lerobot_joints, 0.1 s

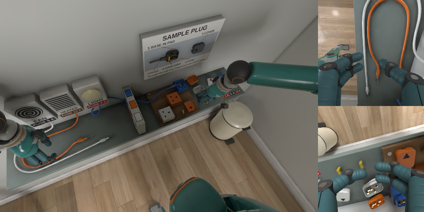R joints 72 72 -71 110 80 -70 -28, 463 -261 37, 17 7 -98, 12 99 9, 13, tips 0 -16 129, 12 15 131, -12 15 131. L joints 114 80 -124 100 -70 61 33, 445 376 87, -1 0 -100, 100 5 -1, 30, tips 0 24 146, 12 -23 147, -12 -23 147. Torso joints 483. Base. Camera 212 94 633, 43 -21 -88, -35 -93 5
{"right_j1.pos": 71.8, "right_j2.pos": 72.3, "right_j3.pos": -71.3, "right_j4.pos": 109.8, "right_j5.pos": 79.6, "right_j6.pos": -69.6, "right_j7.pos": -27.6, "right_grip.pos": 10, "right_thumb_x.pos": 0.0, "right_thumb_y.pos": -15.5, "right_thumb_z.pos": 129.5, "right_index_x.pos": 11.5, "right_index_y.pos": 14.5, "right_index_z.pos": 130.7, "right_middle_x.pos": -11.5, "right_middle_y.pos": 14.6, "right_middle_z.pos": 130.9, "left_j1.pos": 113.7, "left_j2.pos": 80.4, "left_j3.pos": -123.7, "left_j4.pos": 100.3, "left_j5.pos": -70.2, "left_j6.pos": 60.6, "left_j7.pos": 33.0, "left_grip.pos": 24, "left_thumb_x.pos": 0.0, "left_thumb_y.pos": 24.0, "left_thumb_z.pos": 145.6, "left_index_x.pos": 11.5, "left_index_y.pos": -23.2, "left_index_z.pos": 146.8, "left_middle_x.pos": -11.5, "left_middle_y.pos": -22.6, "left_middle_z.pos": 146.9, "t1.pos": 482.7, "forward.pos": 0.0, "left.pos": 0.0, "turn_left.pos": 0.0}

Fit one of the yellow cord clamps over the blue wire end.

{"right_j1.pos": 74.9, "right_j2.pos": 65.7, "right_j3.pos": -71.8, "right_j4.pos": 111.6, "right_j5.pos": 76.0, "right_j6.pos": -76.0, "right_j7.pos": -11.1, "right_grip.pos": 10, "right_thumb_x.pos": 0.0, "right_thumb_y.pos": -15.6, "right_thumb_z.pos": 130.1, "right_index_x.pos": 11.5, "right_index_y.pos": 15.0, "right_index_z.pos": 130.8, "right_middle_x.pos": -11.5, "right_middle_y.pos": 14.5, "right_middle_z.pos": 130.9, "left_j1.pos": 113.7, "left_j2.pos": 80.5, "left_j3.pos": -123.7, "left_j4.pos": 100.3, "left_j5.pos": -70.2, "left_j6.pos": 60.6, "left_j7.pos": 33.0, "left_grip.pos": 24, "left_thumb_x.pos": 0.0, "left_thumb_y.pos": 23.7, "left_thumb_z.pos": 145.9, "left_index_x.pos": 11.5, "left_index_y.pos": -23.3, "left_index_z.pos": 146.8, "left_middle_x.pos": -11.5, "left_middle_y.pos": -23.4, "left_middle_z.pos": 146.9, "t1.pos": 482.7, "forward.pos": 0.0, "left.pos": 0.0, "turn_left.pos": 0.0}
